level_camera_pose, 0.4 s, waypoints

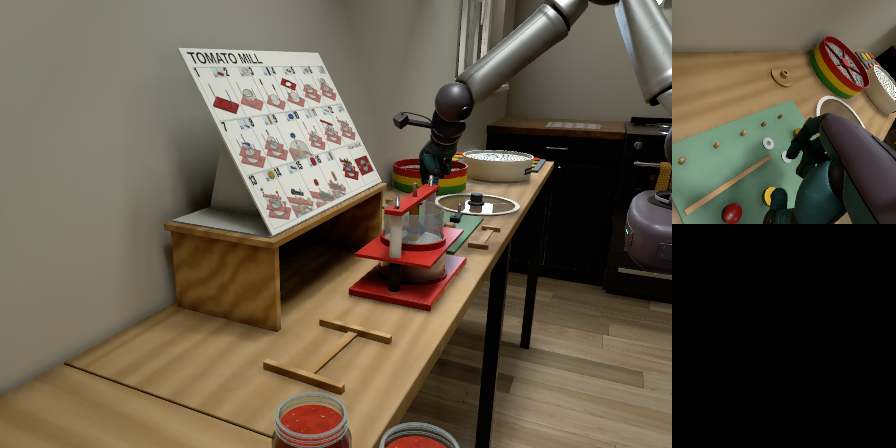R 211 281 1201, -1 100 0, -6 0 100, 20, tips 16 22 106, 17 71 107, 6 44 74, -10 40 66, -21 39 59. Base. Camera 395, 0 29 96, 100 0 0
R553570550499600500494500600020t500500500i500500500m500500500r500500500l500500500 B500500500

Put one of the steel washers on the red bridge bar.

R553590573500600500539500592020i500500501m499500500
